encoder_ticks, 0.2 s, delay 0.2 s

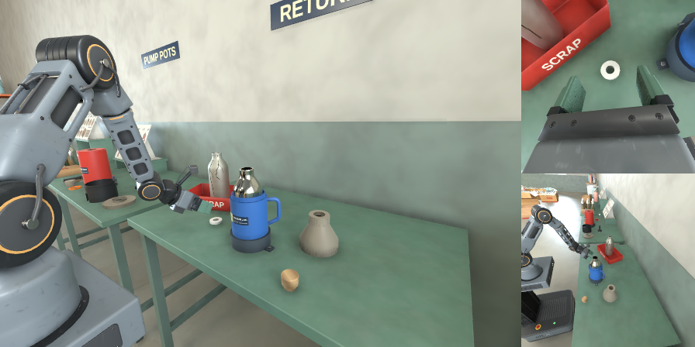R joints -27 36 122 -123 40 -23, 538 131 90, 79 -21 -58, -25 -97 0, 82. Torso joints 462. Camera 21 -468 399, 80 54 -26, 55 -84 -4
1738,2455,3441,653,2507,1791,82,462

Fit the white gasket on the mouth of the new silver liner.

1741,2480,3437,622,2514,1820,82,462
